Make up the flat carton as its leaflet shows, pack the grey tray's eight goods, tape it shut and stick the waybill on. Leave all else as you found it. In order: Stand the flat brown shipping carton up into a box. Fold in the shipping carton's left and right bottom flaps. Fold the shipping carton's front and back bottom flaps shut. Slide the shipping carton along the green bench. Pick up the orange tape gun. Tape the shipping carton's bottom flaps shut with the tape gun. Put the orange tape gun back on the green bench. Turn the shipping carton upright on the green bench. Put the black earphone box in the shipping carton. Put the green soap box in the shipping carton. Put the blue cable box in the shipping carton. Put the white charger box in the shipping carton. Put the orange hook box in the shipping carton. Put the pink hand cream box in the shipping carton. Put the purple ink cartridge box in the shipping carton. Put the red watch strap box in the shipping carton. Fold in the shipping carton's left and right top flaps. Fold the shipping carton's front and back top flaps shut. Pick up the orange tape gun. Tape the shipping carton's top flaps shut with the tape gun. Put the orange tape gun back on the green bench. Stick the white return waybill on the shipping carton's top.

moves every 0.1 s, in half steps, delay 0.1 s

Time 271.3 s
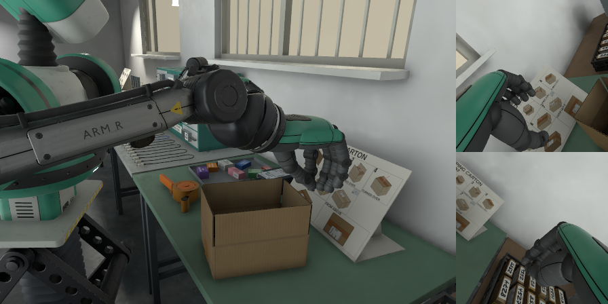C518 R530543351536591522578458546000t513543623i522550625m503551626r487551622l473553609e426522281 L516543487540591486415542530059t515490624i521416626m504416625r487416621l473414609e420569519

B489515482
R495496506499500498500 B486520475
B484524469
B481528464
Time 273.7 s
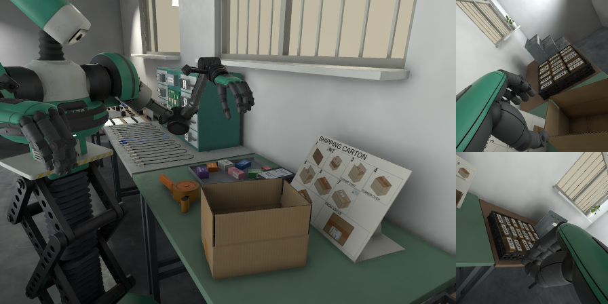C518 R434543367542591495590458489000t513543623i522550625m503551626r487551622l473553609e308522374 L506543482523590464451543576059t515490624i521416626m504416625r487416621l473414609e449569566

hold
hold
hold
hold
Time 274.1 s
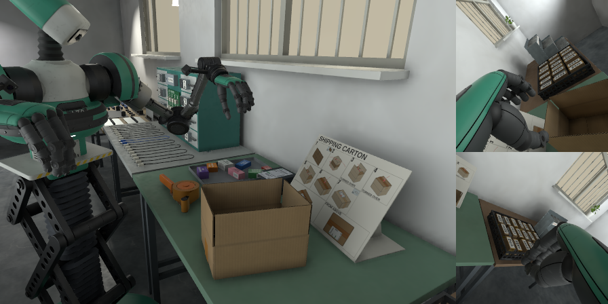C518 R434543366542591495590458489000t513543623i522550625m503551626r487551622l473553609e308522374 L506543481523591465451542576059t515490624i521416626m504416625r487416621l473414609e449569566

hold
hold
hold
R500506500e500506500 L500506500e500502506
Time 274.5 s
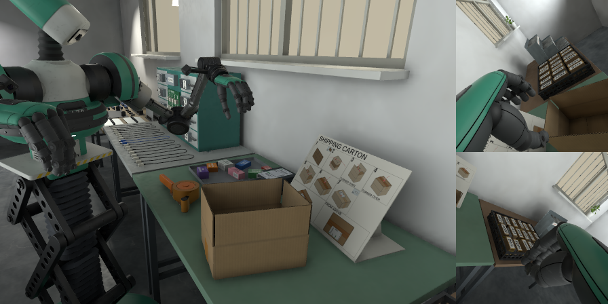C518 R434543366542591495590458489000t513543623i522550625m503551626r487551622l473553609e308522374 L506543481523591465451542576059t515490624i521416626m504416625r487416621l473414609e449569566

R500522500e500516500 L502522501e503510513
R502540501e500526500 L502540501e503524518
R502552499e500528500 L501552498e501536517
R501554498e499524502 L501554498e500538515
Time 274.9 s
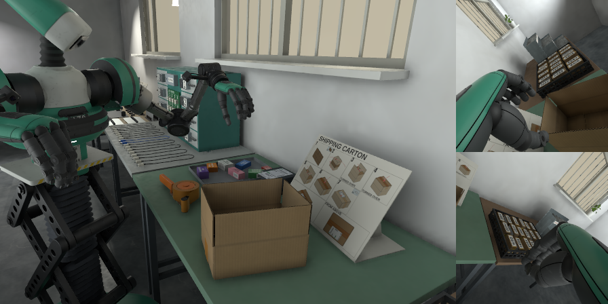C518 R434550366542591495590458489000t513543623i522550625m503551626r487551622l473553609e308525374 L506549481523591465451542576059t515490624i521416626m504416625r487416621l473414609e449571568

R500546500500500500500e499522504 L500548500e501536513
R498542501e499520504 L499542502e503534511
R498532501e499520504 L498530501e510530509
R498516501e499518504 L498516501e512518508
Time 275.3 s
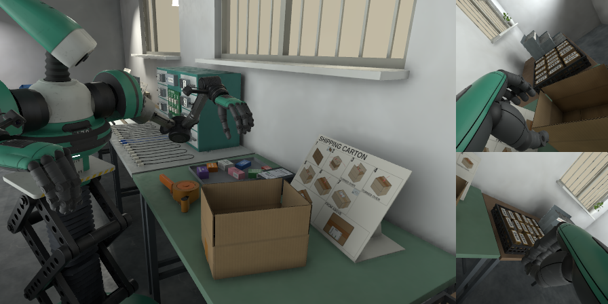C518 R434560366542591495590458489000t513543623i522550625m503551626r487551622l473553609e308530374 L506560481523591465451542576059t515490624i521416626m504416625r487416621l473414609e449580571

R499500502 L499502502e507504506
hold
R498498499 L498498501
hold
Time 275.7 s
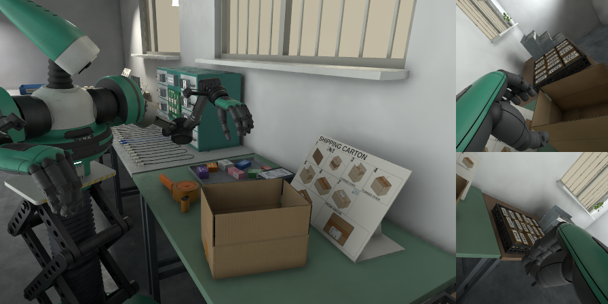C518 R434561366542591495590458489000t513543623i522550625m503551626r487551622l473553609e308532375 L506560481524590465451543576059t515490624i521416626m504416625r487416621l473414609e451582573

hold
L514518539498484506500t500504500i500496500m500495500r500495500l501499500
L526536578495470509500
L527542595495464511500m500497500l500499500
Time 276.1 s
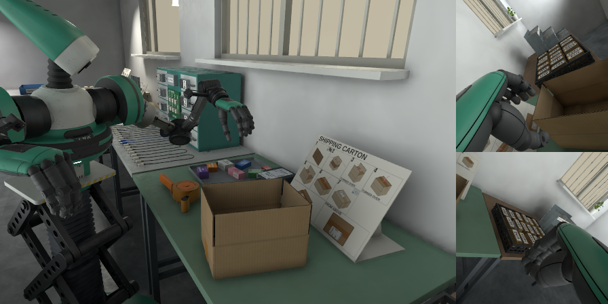C518 R434561366542591495590458489000t513543623i522550625m503551626r487551622l473553609e307532375 L507563487524591465444542571064t515492625i521414626m504413625r487413622l473413609e449583574

L527542595494462513500
L528542593496458513500l500499500
L528544593496456515500l500499500
L526544592496454515500l500498500
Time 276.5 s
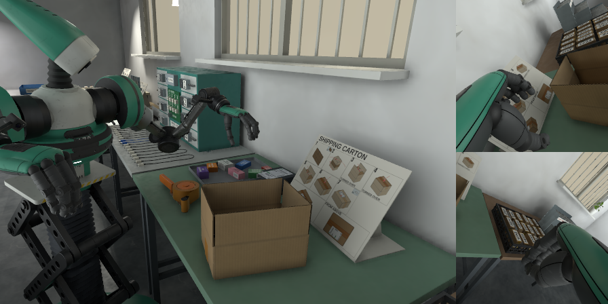C518 R434561366542591495590458489000t513543623i522550625m503551626r487551622l473553609e307532375 L513572507525591468423539550067t515494624i521412626m504412625r487411621l473412609e436592576

L526544592496452515500l499498499
L526542592496450515500
L526544594495448517500
L526546594495446517500
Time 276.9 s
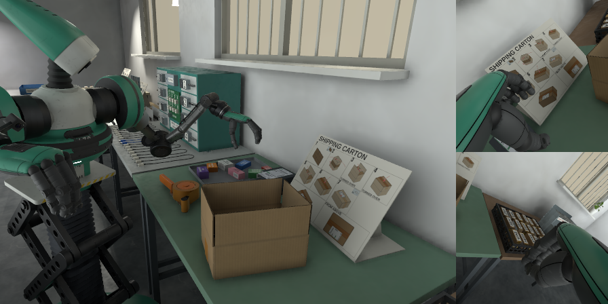C518 R434561366542591495590458489000t513543623i522550625m503551626r487551622l473553609e307532375 L519581527525593473406530517067t515494624i521412626m504412625r487411621l473412610e427597575

Rt500501499 L524546592493444517500
L525544590493440519500
L523542588495440519500
Rt501501500 L522540585495440519500
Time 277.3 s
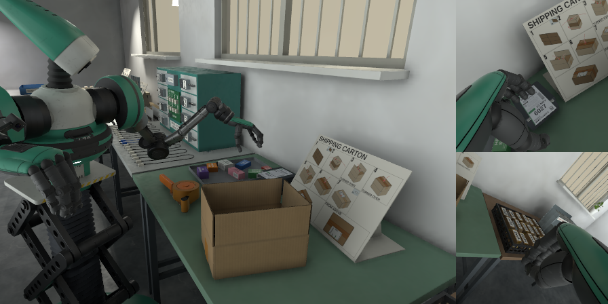C518 R434561366542591495590458489000t513543623i522550625m503550626r487551622l473553609e307532375 L524591547522595477404517476067t515494624i521412626m504412625r487411621l473413610e424600574

L523540581493440519500
L522538577493440519500
L521536574495440519500
L519534572495440519500
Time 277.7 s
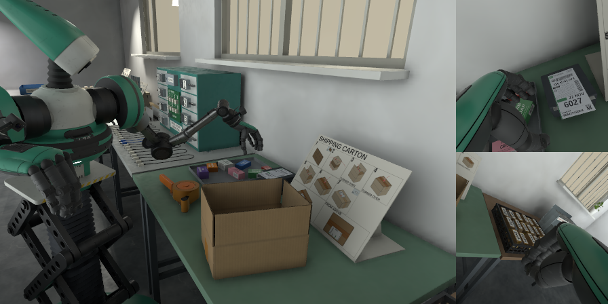C518 R434561366542591495590458489000t513543623i522550625m503550626r487551622l473553609e307532375 L529599565518596481423502436067t515494624i521412626m504412625r487411621l473413610e428599572

Rt501502500 L520532570493440519500
L521530566493440519500
L520528564495440519500
L520526564495440519500
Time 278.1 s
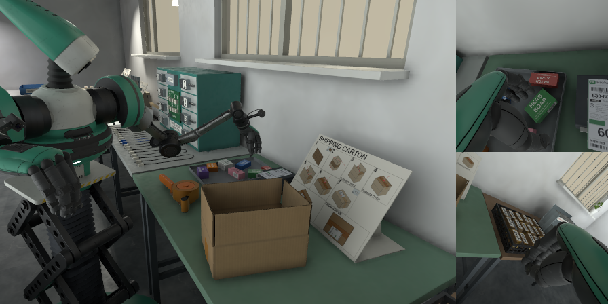C518 R434561366542591495590458489000t513543623i522550625m503550626r487551622l473553609e307532375 L533607580512598482458488410067t515494624i521412626m504412625r487411621l473413610e438595571

L517524557495444517500
L509514534497464510500
L503504511
hold
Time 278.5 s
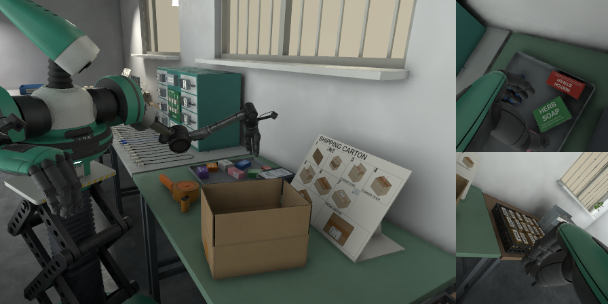C518 R434561366542591495590458489000t513543623i522550625m503550626r487551622l473553609e307532375 L535611589509598481491482402067t515494624i521412626m504412625r487411621l473413610e448589568

hold
hold
hold
L501500502
L501500502
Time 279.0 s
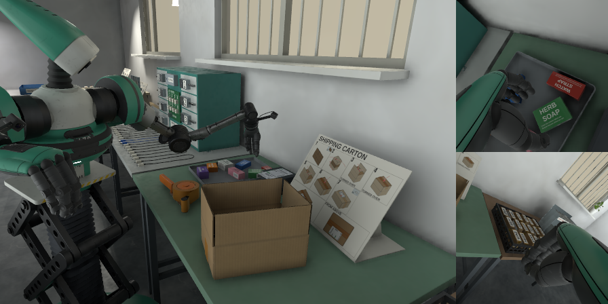C518 R434561366542591495590458489000t513543623i522550625m503550626r487551622l473553609e307532375 L535611589509598482491483402067t515494624i521412626m504412625r487411621l473413610e448589568

hold
hold
L500546500e489510501
L500590500500498500500
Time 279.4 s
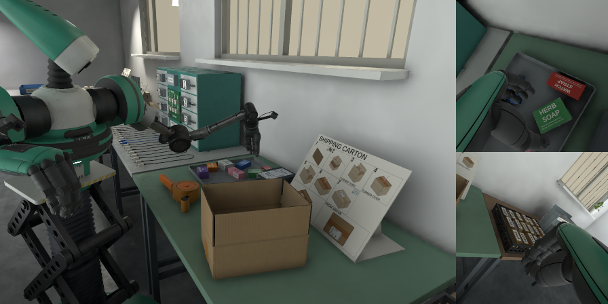C518 R434561366542591495590458489000t513543623i522550625m503550626r487551622l473553609e307532375 L536611590509598482491483402067t515494624i521412626m504412625r487411621l473413610e448589568

L499600502
L499582502
L500568500
Rt500501499 L498554499
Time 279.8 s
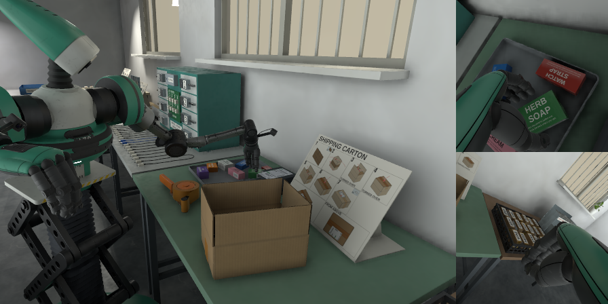C518 R434561366542591495590458489000t513543623i522550625m503550626r487551622l473553609e308532375 L536631590509598482491482402067t515494624i521412626m504412625r487411621l473413610e445594566

L498532499
hold
Lm499498501
Lm499497502
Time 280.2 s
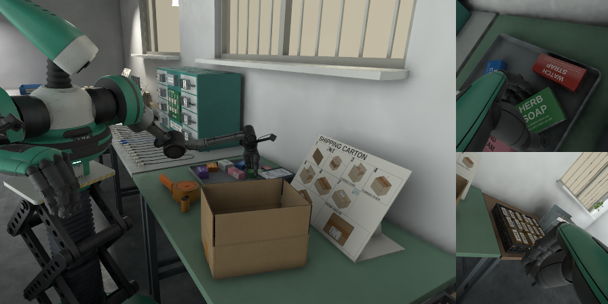C518 R434561366542591495590458489000t513543623i522550625m503550626r487551622l473553609e307532375 L536635590510598483491484402067t515494624i521412626m505413624r487411621l473413610e444595565

hold
L499506498
Rt501502500 L499502498m499496502
L501502498m499496502
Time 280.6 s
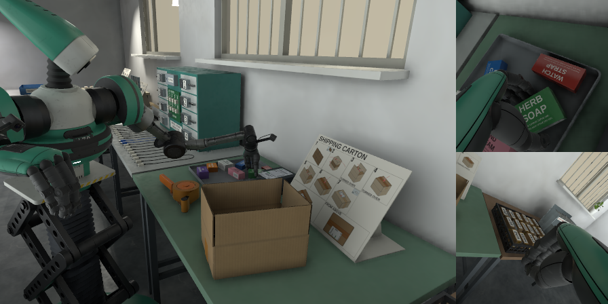C518 R434561366542591495590458489000t513543623i522550625m503550626r487551622l473553609e308532375 L536635590509598483491484402067t515494624i521412626m504413625r487411621l473413610e444595565

hold
hold
hold
Lt500495500i500505500m500505500r500506500l499502499
Lt500489500i500511500m500511500r500511500l499508499
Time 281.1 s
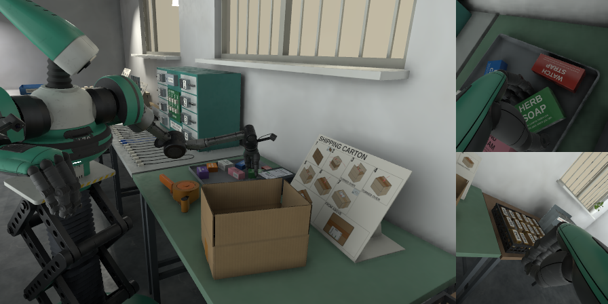C518 R434561366542591495590458489000t513543623i522550625m503550626r487551622l473553609e307532375 L536635590509598483491484402067t515494624i521412626m504412626r487411621l473413610e444595565

Lt500489500i500511500m500512500r500512500l500509499
Lt500496500i500501500m500501500r500505500l500503500
Lt501491499i500502499m500499499r500502500l500501500
Lt501484498i499505499m500501499
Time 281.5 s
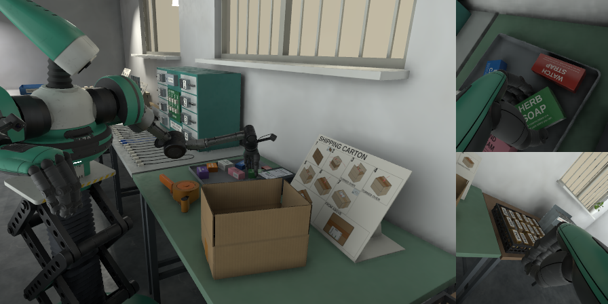C518 R434561366542591495590458489000t513543623i522550625m503550626r487551622l473553609e308532375 L536635590509598483491483402051t515487625i521421626m504421626r487422622l473421609e444595565

Li499507499
Lt500483497i500510499m500506499r501503500l500501500
Lm500507499l500503500
hold
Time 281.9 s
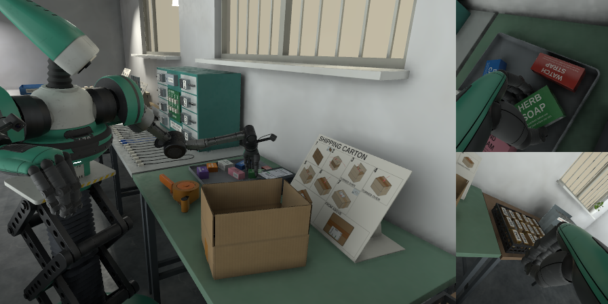C518 R434561366542591495590458489000t513543623i522550625m503550626r487551622l473553609e307532375 L536635590509598482491483402048t516484624i521421625m504421625r488421622l473423609e444595565

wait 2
L500478500
L500440500
L498414491500506500500
L491412473499518502500
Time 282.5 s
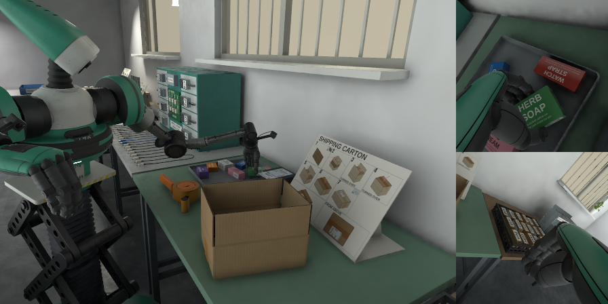C518 R434561366542591495590458489000t513543623i522550625m503550626r487551622l473553609e308532375 L536630590509598482491483402048t516484624i521421625m504421625r488421622l473424609e445594566

L481428449497534503500e489496518
L476450421496550505500e479506515
L473464403496560507500e479510507
L475466397496564507500e487508503
